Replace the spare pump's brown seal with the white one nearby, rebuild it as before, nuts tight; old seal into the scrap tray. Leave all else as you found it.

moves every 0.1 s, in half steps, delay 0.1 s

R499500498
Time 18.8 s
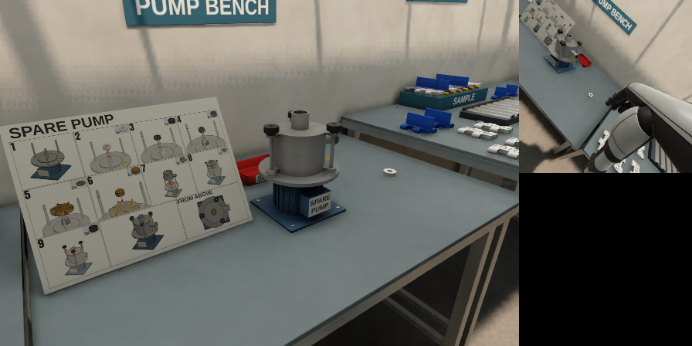C524 R668528439500600501425499566136t521485675i530648677m506649678r482650673l460647646e673434324

B504499500
B514495500
B527489500
B540484500
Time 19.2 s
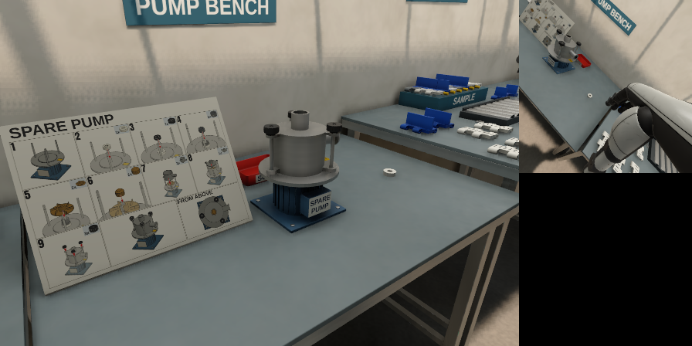C524 R666527441500600501425499566136t521484675i530648677m506649678r482650673l460647646e672434326

B548481500
B554480500
B556479499
B554479499
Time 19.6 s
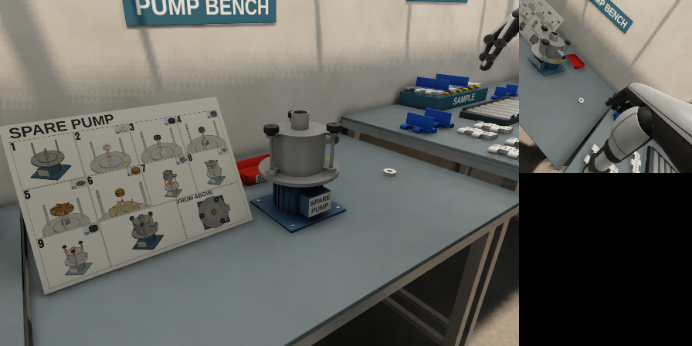C524 R655528462500600501425499566136t521484675i530648677m506649678r482650673l460647646e662434345

B549481500
B541485500
B529489500
B515494500
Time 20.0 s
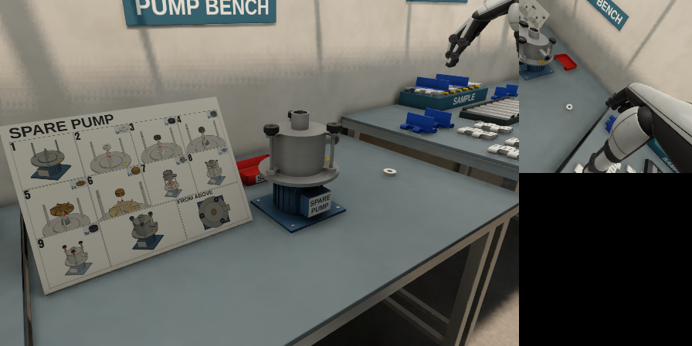C524 R645528482500600500425500566136t521484675i530648677m506649678r482650673l460647646e652434365

R504496494
hold
hold
hold
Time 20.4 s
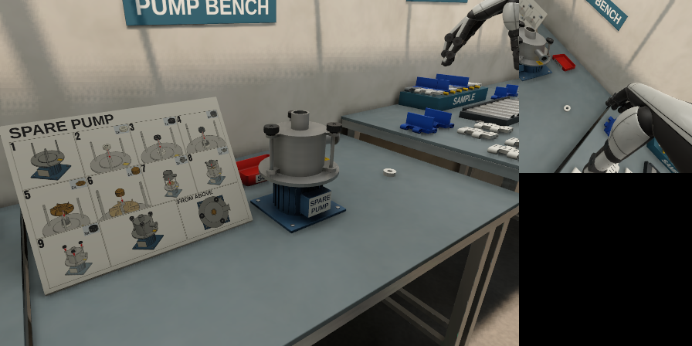C524 R645528483500600501425499566136t521484675i530648677m506649678r482650673l460647646e650434369

hold
hold
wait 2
Rr500498500
Ri502500500m501500500r500472500l501489505
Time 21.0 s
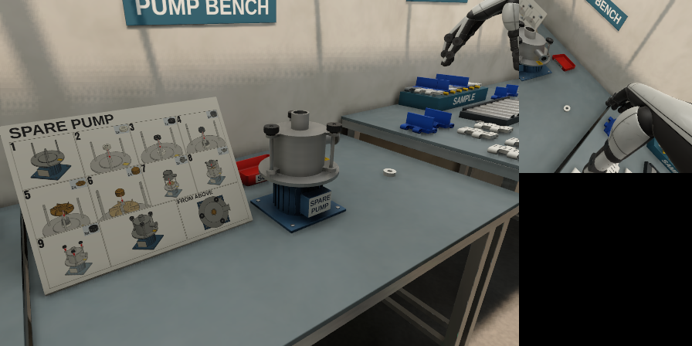C524 R645528483500600501425499566136t521484675i530648677m506649678r482650673l460647646e650434369

Ri503500500m502500500r501427480l505450508
Ri503500500m503500500r503412438l510414480
Rr503441426l509423439
Rr502480445l506460437
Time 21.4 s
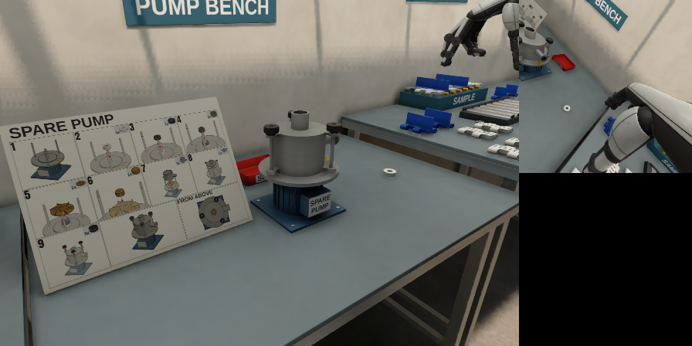C524 R645528483500600501425499566136t521484675i533648677m508649678r484563633l466574643e650434369

Rl501494461
Rr501500493l500502487
R499498498t500502501i500494501m500497500l500501494
R496492497500502500500t500508501i500489501m500492500
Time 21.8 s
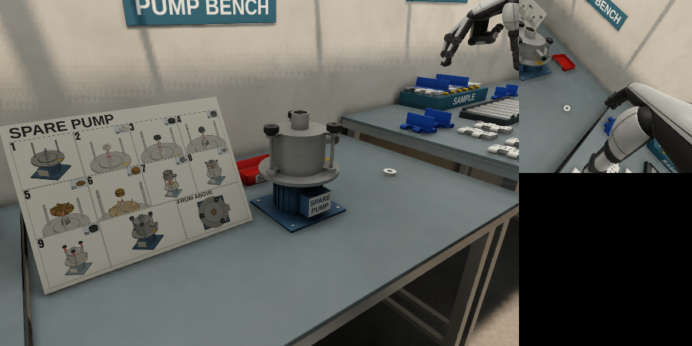C524 R645528483500600501425499566136t521484675i533648677m509649678r486557595l470555587e650434369

R490486494500504500500t500512502i501486501m500488500
R472488485500508500500t500514501i501488500m500488500
R452494475499512498500i500489500m500488500
R434500466499516498500t500505500i500489500m500488500
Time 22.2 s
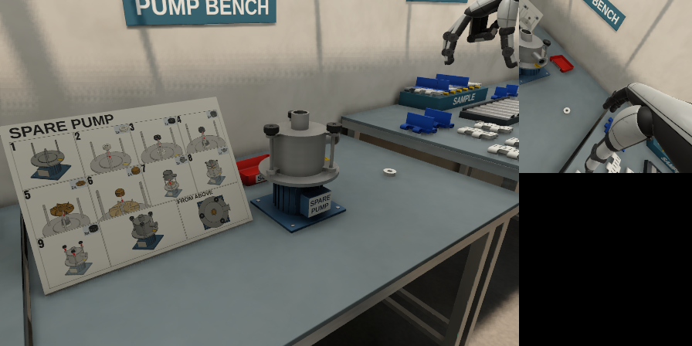C524 R641526481500600500428499570116t521497677i534632678m509636678r486557594l469555585e649434365

R421504459500516500500i500489500m500488500
R415508455500516500500t500501498i500489500m500488500
R415508455500518500500t500507499i500489500m500488500
R416508457501518502500t500510500i500489500m500488500
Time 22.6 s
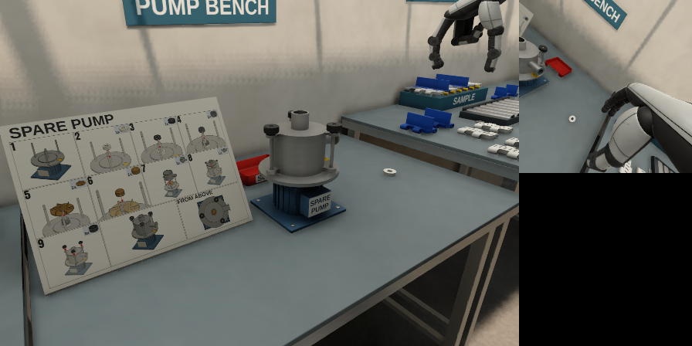C524 R624527472501600499438501578096t522502677i534618678m509621678r486557594l469555585e647433353

R418508456501518502500t500511500i500488500m500488500
R419510458501518502500t500512500i500489500m500488500
R419508460501516502500t500511500i500494500m500495500
R420508462501516502500t500511500i500496500m500495500
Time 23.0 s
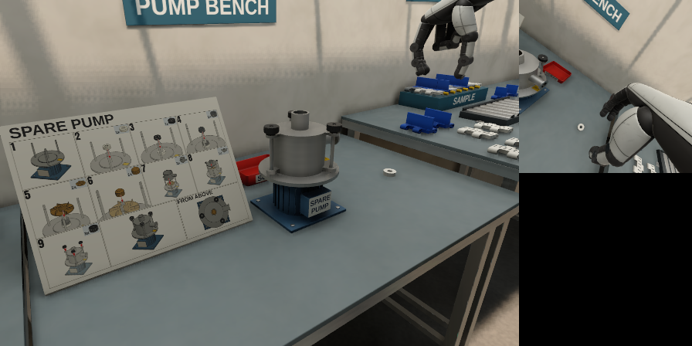C524 R606530463501600500449500586067t522516677i534603678m509605678r486557594l469555585e651435342

R422508461500518500500t500511500m500497500
R424506460501518502500t500511500
R425508462501516502500t500506499i500496499m500496499r500501499l501501499
R422508461499516503500t500501500i500500499m500499500r500501500
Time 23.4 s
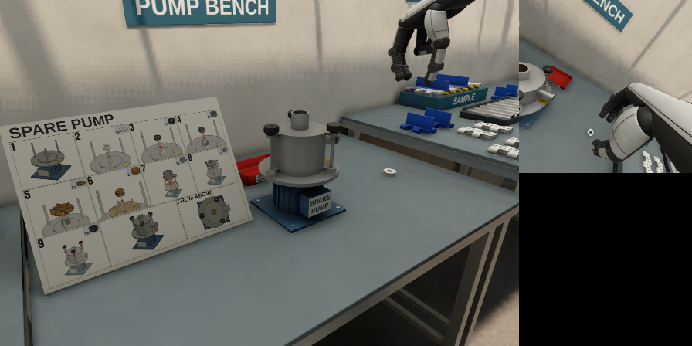C524 R589531454501600501460500592051t522529677i534601678m508602678r486557594l469555585e657435341

R418508461498518501500t500502500i500499500m500499500
R417508459501518502500t501516497i499494499m500494498r500500498l500500498
R414510458501518502500t500502500i500501500m500501500r500500501l500499500
R417510459499518503500i500503500
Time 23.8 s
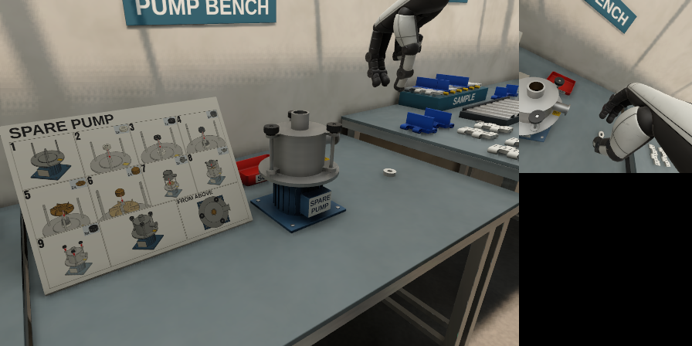C524 R571533445501600501472499596038t522538675i533596677m508597677r486557592l470556583e658434348

R415510460498518501500
R417510459498518501500
R417508459498518501500
R425510462499516503500
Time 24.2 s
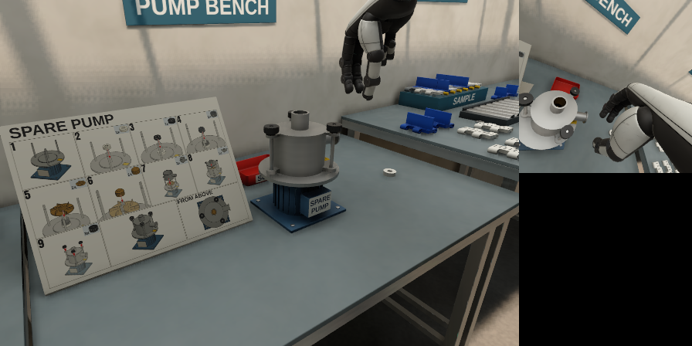C524 R552536436501600500486500599048t522532677i533601678m508601678r486557594l470555584e648433358

R437514469499514503500
R458516479498510501500
R479516490498506501500
R496512496
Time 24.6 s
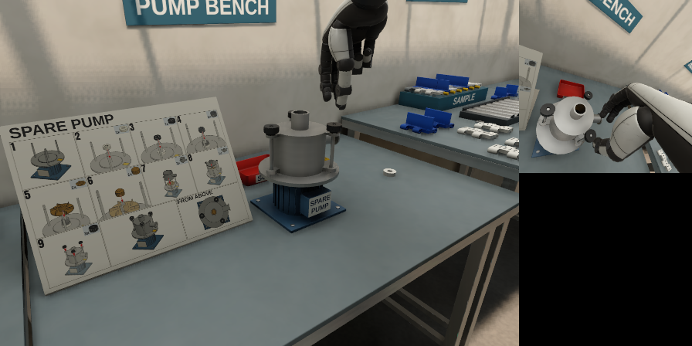C524 R540539429501600500496500600048t522532677i533601678m508601678r486557594l470555584e636434363

hold
R503500501500500500500
hold
hold
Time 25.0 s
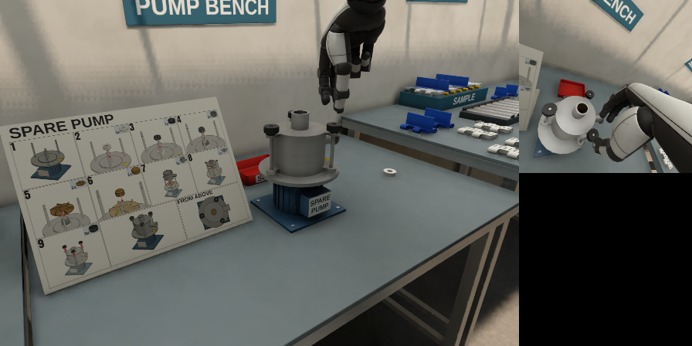C524 R539540429500600500497500600048t522532677i533601678m508601678r486557594l470555584e634434363

R503504496
R502514495
R501526493500502500500
R502536490
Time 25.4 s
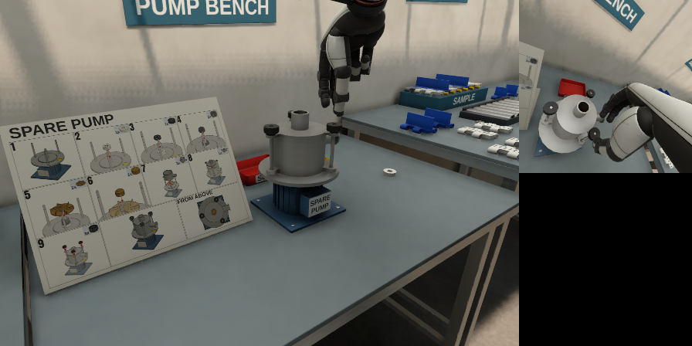C524 R539542429500600500497500600048t522532677i533601678m508601678r486557594l470555584e634434363

R503538492
R503534496
R502526499
R502516499
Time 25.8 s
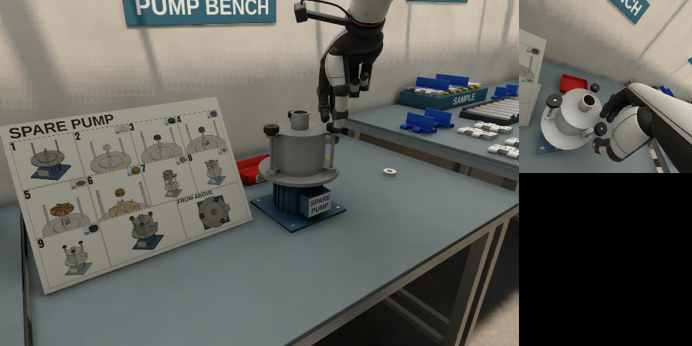C524 R539550427501600500498500600048t522532677i533601678m508601678r486557594l470555584e630435364

R502506499
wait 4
R503498501
hold
R503498501
hold
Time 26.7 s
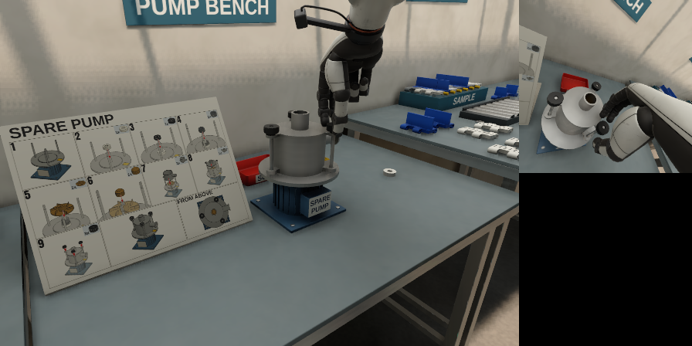C524 R539552427501600500498500600048t522532677i533601678m508601678r486557594l470555584e629435365

hold
R503498514
R505498529
R519498533498502501500
R532498533
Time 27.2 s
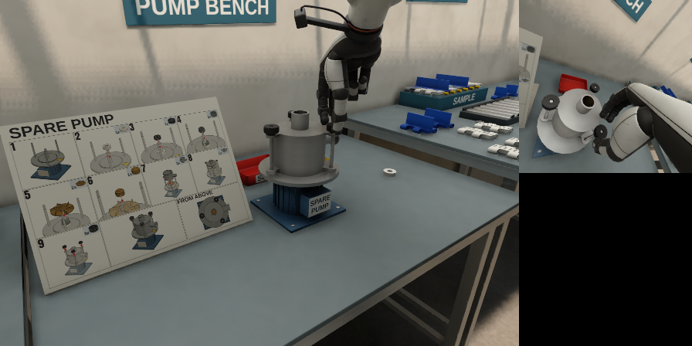C524 R540552431501600500498500600051t522529677i533601678m508601678r486557594l470555584e629435365

R527498540t498505499
R508498547503500501500t499509499
R484500544t502513499
R466498530t506514499
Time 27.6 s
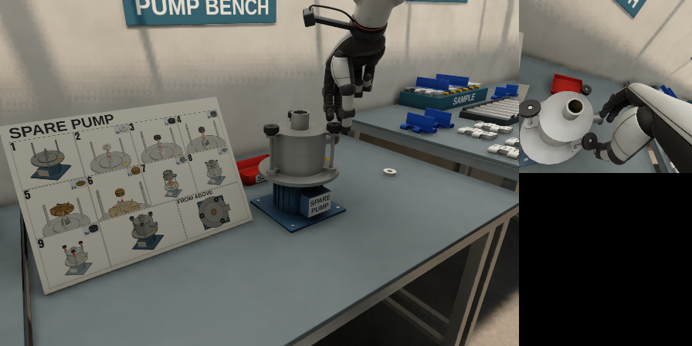C524 R544552439500600499498501600055t514525676i533601678m508601678r486557594l470555584e630435367

R458498505t508509499
R455498482t511504500
R474498462t508498501
R497500454t504495501
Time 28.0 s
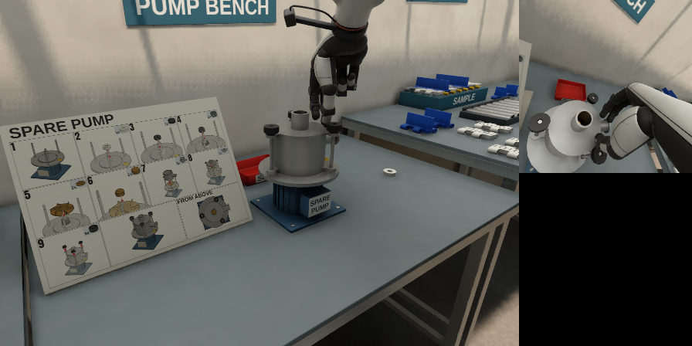C524 R535552439500600500499500600039t523541675i533601678m508601678r486557594l470555584e624437369

R520498459t501492502
R537500470t496490502
R547500492t493489502
R550502515t489492501
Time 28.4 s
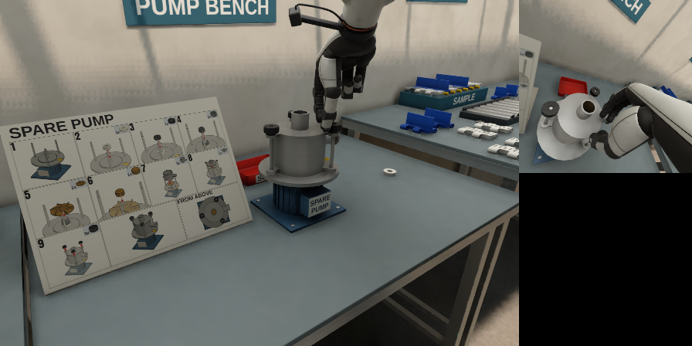C524 R539551432499600500499500600048t532532677i533601678m508601678r486557594l470555584e627436366

R536504536t488500500
R513500547t489507499
R484498544t494512498
R464498531t500514498
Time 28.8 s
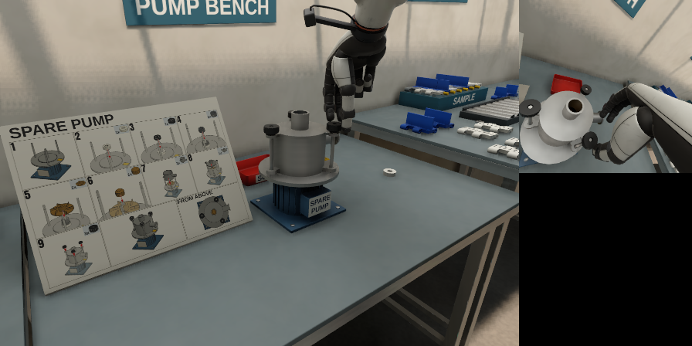C524 R544552439500600499499501600058t514522677i533601678m508601678r486557594l470555584e630435366

R455498509t507513499
R454496485t513508500
R470498463t514499502
R492500453t511493502
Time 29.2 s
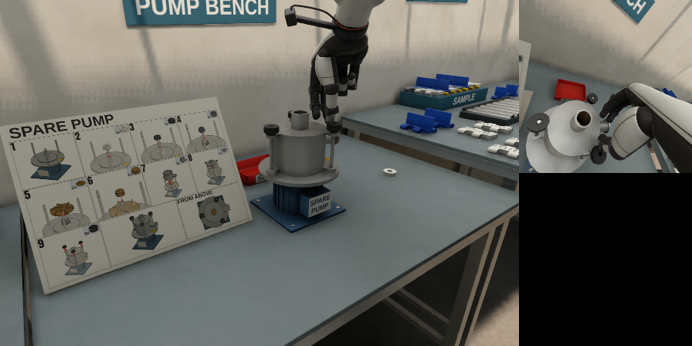C524 R535551440500600500498500600036t517544674i533601678m508601678r486557594l470555584e624437369

R520500454t506487503
R539502467t501484503
R550502493t496485503
R550504515t491489502
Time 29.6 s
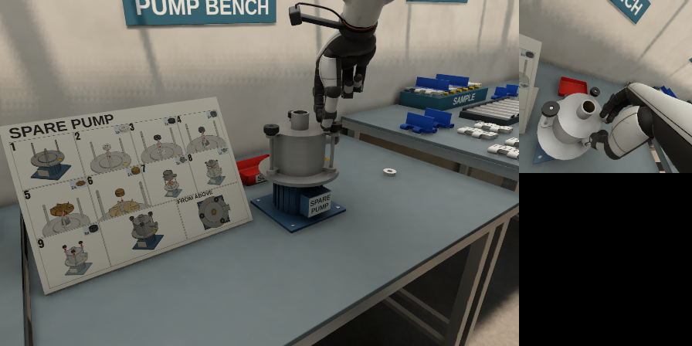C524 R539551432500600500499500600048t532532676i533601678m508601678r486557594l470555584e627436366

R534502537t490498500
R513500547t490505499
R484500544t493511499
R464498531t499516499
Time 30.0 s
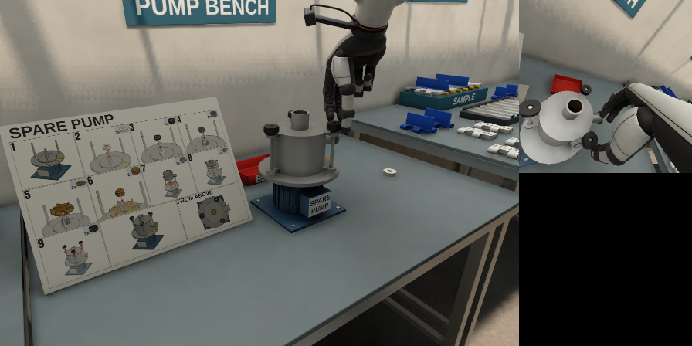C524 R544551439500600499499501600062t516518677i533601678m508601678r486557594l470555584e630435366

R453498510t507516499
R453498486t516514500
R468498462t517503501
R491500451t513494502
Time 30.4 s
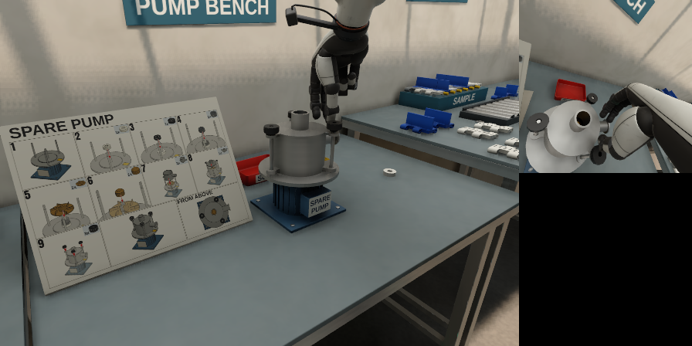C524 R535551440500600500498500600037t518543674i533601678m508601678r486557594l470555584e624437369

R521500456t505490502
R539500471t501491502
R549500495t497493501
R547502517t493497500
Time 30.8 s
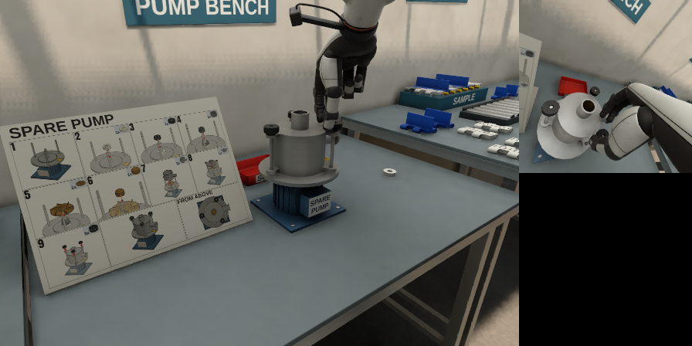C524 R539551432500600500499500600049t530531677i533601678m508601678r486557594l470555584e627436366

R530502537t492503500
R511500548t494508499
R484500544t499511499
R464500531t504510499
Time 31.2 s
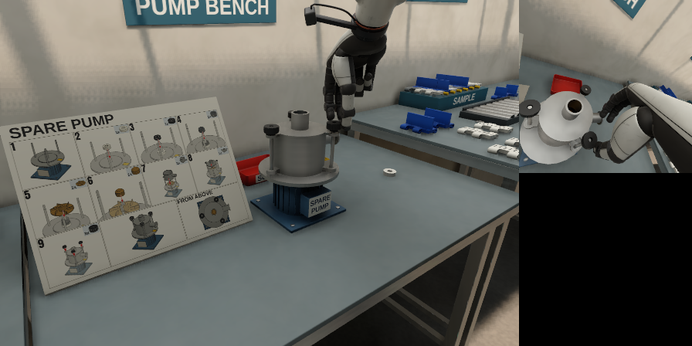C524 R544551439500600499499501600053t516527677i533601678m508601678r486557594l470555584e631435366

R453500505t508506500
R455500482t508500501
R474500462t506494501
R496500453t502491501
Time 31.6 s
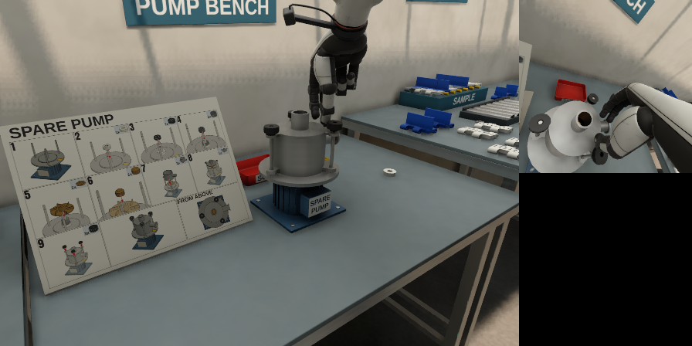C524 R535551439500600500499500600040t523540676i533601678m508601678r486557594l470555584e624437369

R522498460t499492501
R536498469t497493501
R529500470
R513500469t496500500
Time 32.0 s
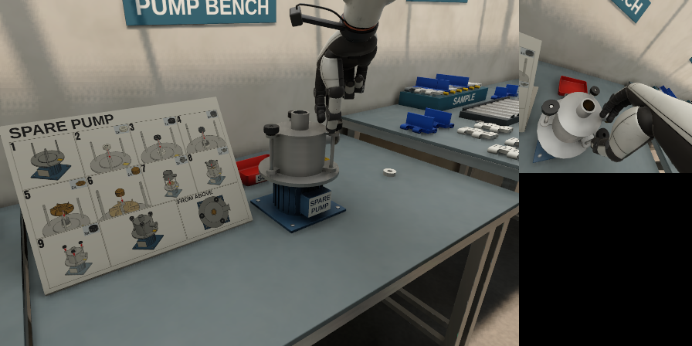C524 R539551431500600500499500600051t524529677i533601678m508601678r486557594l470555584e627436366

R503500479t497501500
Rt498502499
hold
Rt500504500i500498500m500498500
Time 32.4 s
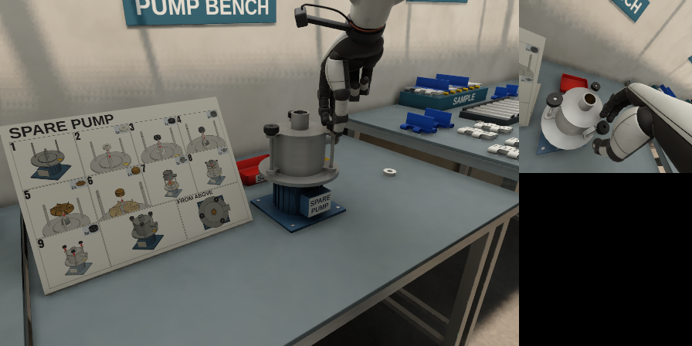C524 R539551427500600500499500600049t521531677i533601678m508601678r486557594l470555584e630435364

Rt500508500i500493500m500492500
Rt500511500i500489500m500489500
Rt500511500i500489500m500488500
Rt500510500i500489500m500489500
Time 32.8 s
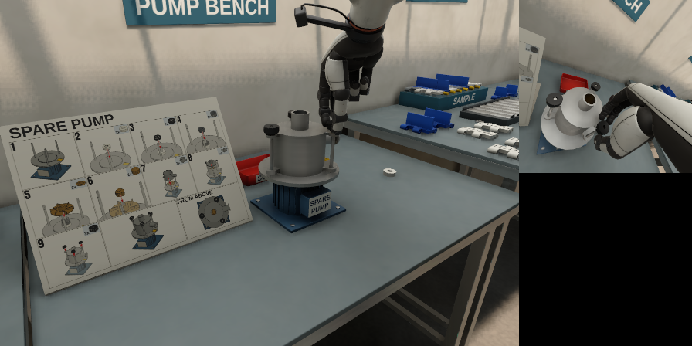C524 R539551427500600500499500600032t521540676i534593678m508593678r486557594l470555584e629435365

Rt500508500i500496500m500495500
Rt500501499i500500499m500498499
Rt501508497i499497498m500496497r500500497l500501498
Rt501514495i499493498m500492496r500500496l501501496
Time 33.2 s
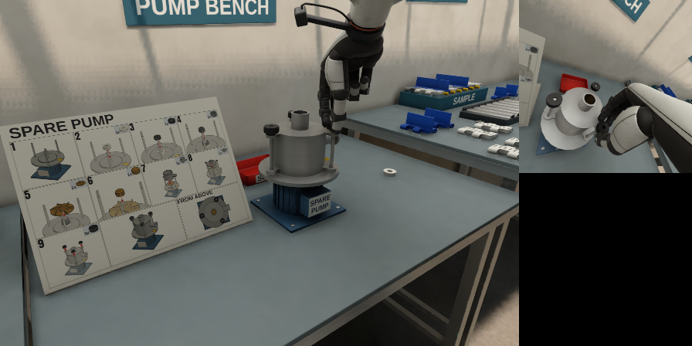C524 R539551427500600500499500600025t521543677i534589678m509589679r486557594l470555584e629435365

Rt502517495i499492498m500491496r500500496
R502498499500492500500i499492498m500490496r499500496l501501496
R502500499500458500500t501510498i499494499m500493498r499500496l501501496
R502498499498426501500t501511497r500500496
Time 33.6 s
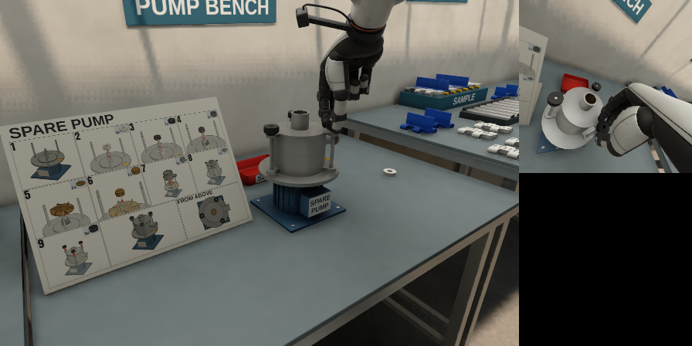C524 R539551427500600500493500600022t522545676i534588678m509589678r486557589l470556579e630435364

R504492498498440501500t501514496i499494498m500492497r500501496l500501497
R504486498501474502500t502516496i498493498m500491497r500501496l500501497
R502488499t502516495i498492497m499490496r500501496l500501497
Rr500501496l500501497
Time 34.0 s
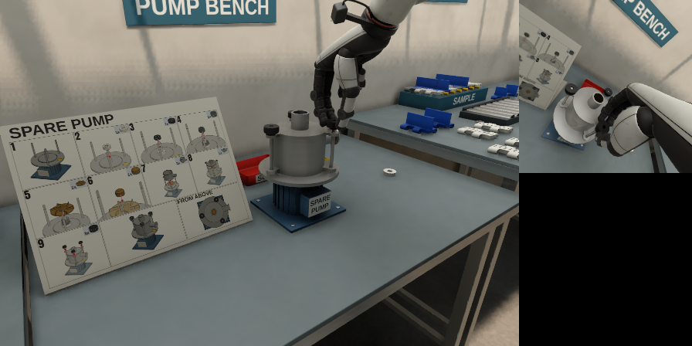C524 R540550427500600500459500591022t522545676i534588678m509589678r486558584l470558575e639434362

Rt501514496
Rt501510497i499495498m500493497r499502498l500501498
Rr499502498
R502490499
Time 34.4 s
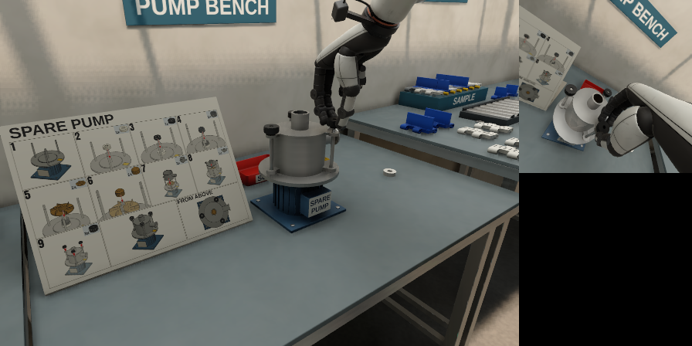C524 R540549427500600500460500591022t522544676i533588677m508588678r486559580l469559572e639434362

R502480499m500494498r500502499
R505466497498504501500
R513458494498510501500t500511497i500495499
R533468481500518500500t500512497m500493498
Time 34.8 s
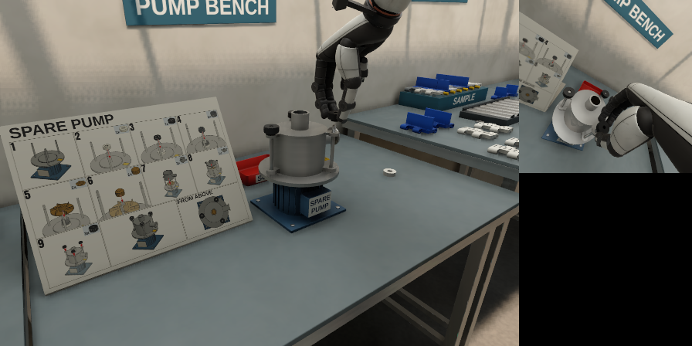C524 R540545427500600500462500592023t522544676i533588677m508588678r486561579l469559572e641433361

R556490465502524499500t500514496i499494498m500492497
R575510453500528500500t501516496i499493498
R584522449499532498500t501517495i498492498m500491496
R582540450499534498500
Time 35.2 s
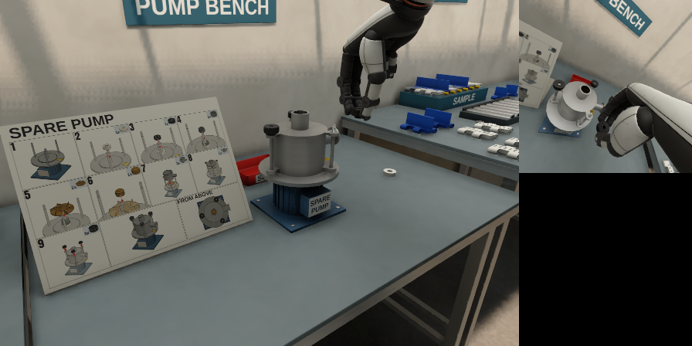C524 R553543419499600500480499598022t521544676i534588677m508588678r486561579l469559572e651433357

R572560455499534498500
R555582468498532496500
R538596478498532496500
R522604487498530496500
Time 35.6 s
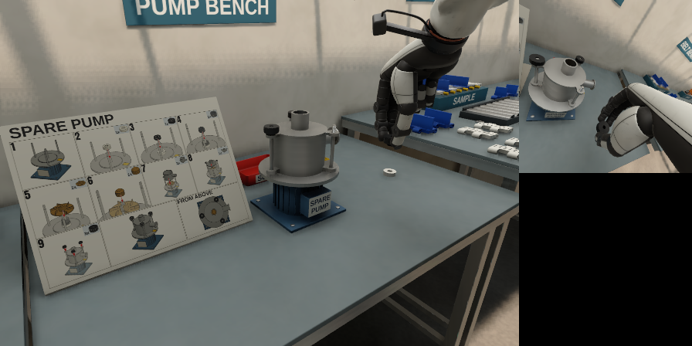C524 R566557411499600501504500600022t521544676i533588678m509588678r486561579l469559572e654434357

R511604495499526498500
R504602498500524500500
R502602499500522500500
R502596499500520500500
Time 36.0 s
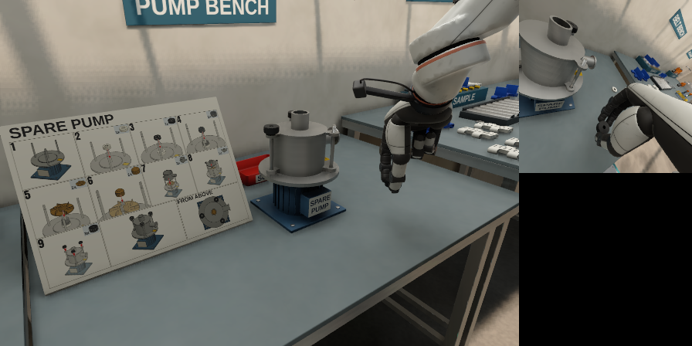C524 R568580409500600500524500597022t521544676i533588678m509588678r486561579l469559572e631435362

R503588501500520500500
R501570502498514501500
R503554501498506501500
R503536501
